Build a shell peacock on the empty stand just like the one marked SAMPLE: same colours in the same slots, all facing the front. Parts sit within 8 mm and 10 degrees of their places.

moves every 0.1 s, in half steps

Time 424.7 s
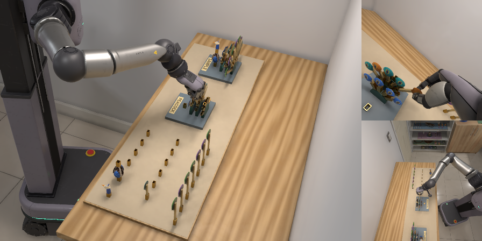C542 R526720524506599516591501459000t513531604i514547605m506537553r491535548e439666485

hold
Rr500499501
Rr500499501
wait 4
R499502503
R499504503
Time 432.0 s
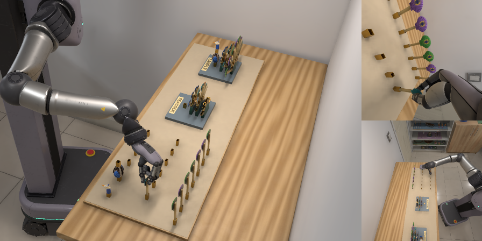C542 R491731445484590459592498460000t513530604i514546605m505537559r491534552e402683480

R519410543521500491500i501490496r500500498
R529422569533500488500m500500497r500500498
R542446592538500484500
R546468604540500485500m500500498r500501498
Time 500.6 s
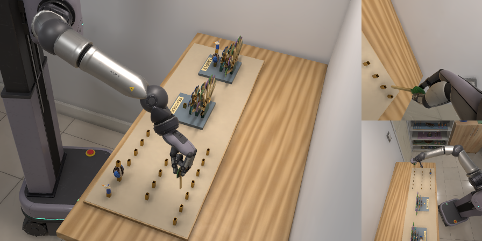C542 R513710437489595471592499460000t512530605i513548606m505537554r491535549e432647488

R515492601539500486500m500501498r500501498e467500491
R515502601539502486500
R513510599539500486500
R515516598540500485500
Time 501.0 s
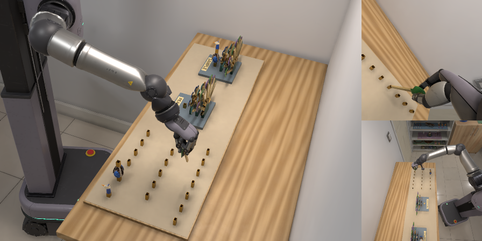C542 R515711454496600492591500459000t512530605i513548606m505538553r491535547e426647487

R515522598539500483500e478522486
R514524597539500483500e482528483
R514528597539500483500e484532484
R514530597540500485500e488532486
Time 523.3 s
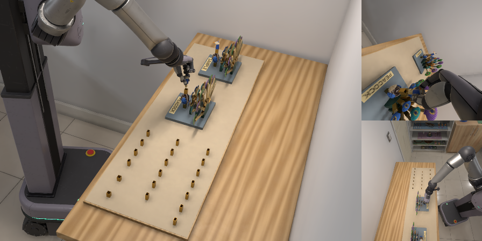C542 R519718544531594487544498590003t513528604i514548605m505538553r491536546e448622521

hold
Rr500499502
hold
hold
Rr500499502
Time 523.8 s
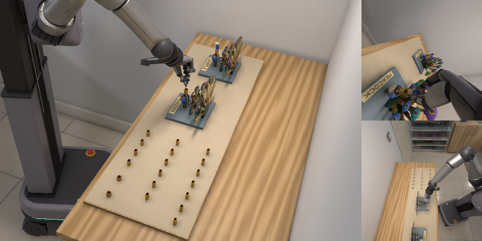C542 R519718544531594487544498590003t514528604i514548605m505538553r492534549e448622521

hold
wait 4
R501502504
R502506506
R501510504
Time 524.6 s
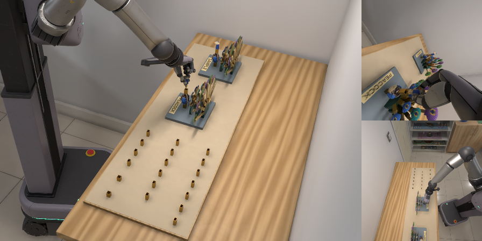C542 R520719545531594487544498590003t514528604i514548605m505538553r492534550e448623521

R499512503
R499514503
R499514503
R499510503
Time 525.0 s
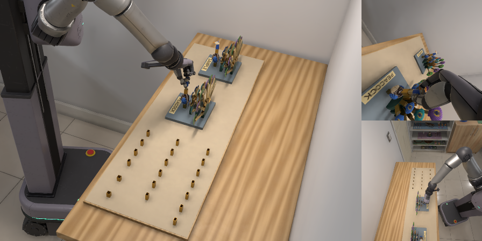C542 R520722545531594487544498590003t514528604i514548605m505538553r492534550e450625519

hold
hold
hold
R498504501
R497510499
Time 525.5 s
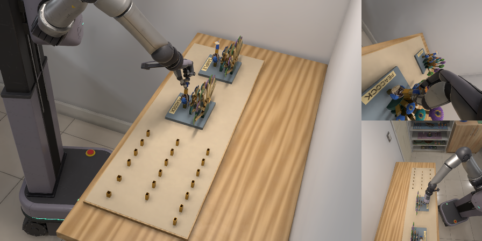C542 R520722545531594487544498590003t514528604i514548605m505538553r492534550e450626518

R497512499
R497510499
hold
hold
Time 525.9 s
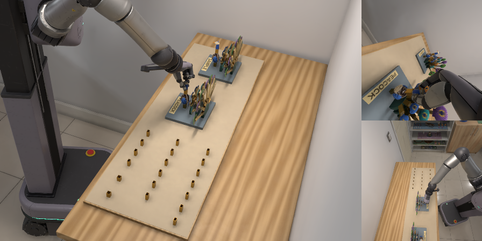C542 R519725544531594487544498590003t514528604i514548605m505538553r492534550e450627516

hold
R498500501t501509497i501492497r500499500
R498502501t500503499i500497499
Rt500499500i500501500r500501500
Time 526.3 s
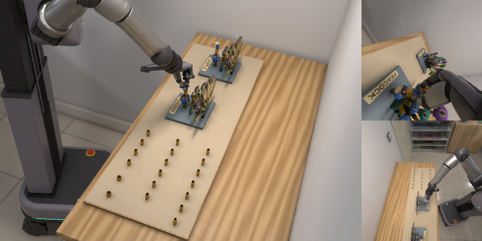C542 R519725544531594487544498590004t514527604i513549605m505538553r492533550e450628515

R499500503t500498500i500502500r500501500
R499496503t500497500i500503500
R499492503t500496500i499504500
R497482502t500489500i500512500m500498503r500499503
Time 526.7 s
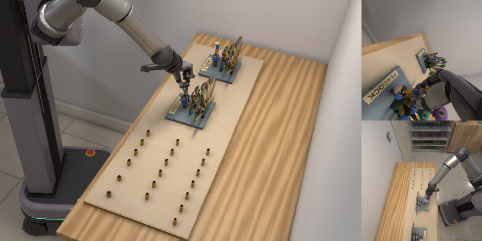C542 R519724544531594487544498590009t513523604i513553606m505538553r492534550e450627516

R492468503t500491500i500511500m500499503r500499504
R484452494t499494500i500508500m500499506r500500504e473458535
R474444479m500500505r500500503
R460442455m500500505
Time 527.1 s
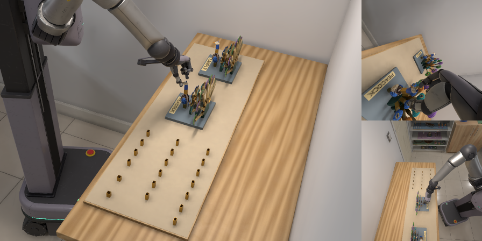C542 R516716542532594487544498590021t513516604i513563606m505536559r492534555e446621520

R448446433m500500504r500500501
R440452417
R437456412498500501500e437472506
R439460413e444476506
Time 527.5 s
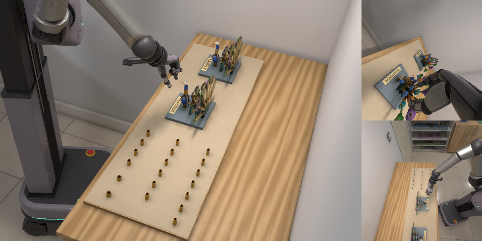C542 R506707527532594487544498590021t513516604i513563606m505536562r492534555e433615521

R443466418e461480517
R451474430e480484523
R461478442e492488527
R477486465e501492519
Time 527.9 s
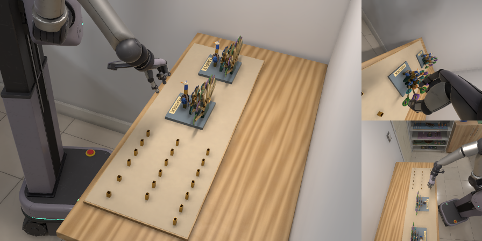C542 R497702514532594486544498590021t513516604i513563606m505536562r492534555e428611524

Re501496509
hold
R500500500
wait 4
R499502503
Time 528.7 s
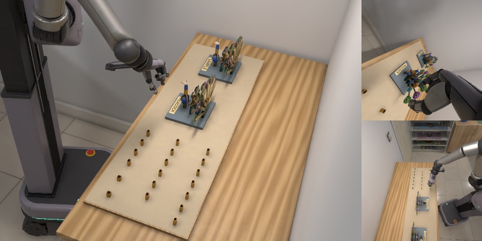C542 R496702513531594486544499590021t513516604i513563606m505536562r492534555e428611525

hold
hold
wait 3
R500498500
hold
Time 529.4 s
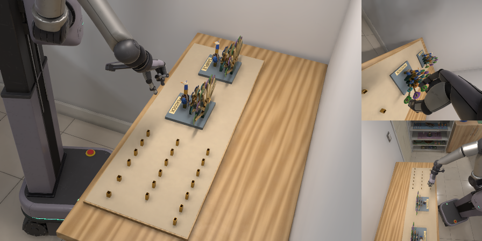C542 R496702513531594486544499590021t513516604i513563606m505536562r492534555e428611525

hold
hold
hold
hold
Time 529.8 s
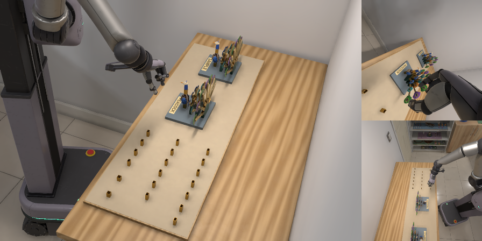C542 R496702513531594486544499590021t513516604i513563606m505536562r492534555e428611525

hold
hold
hold
hold
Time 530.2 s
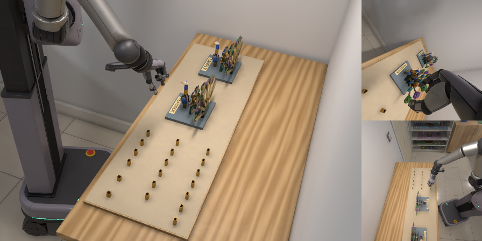C542 R496702513531594486544499590021t513516604i513563606m505536562r492534555e428611525

done
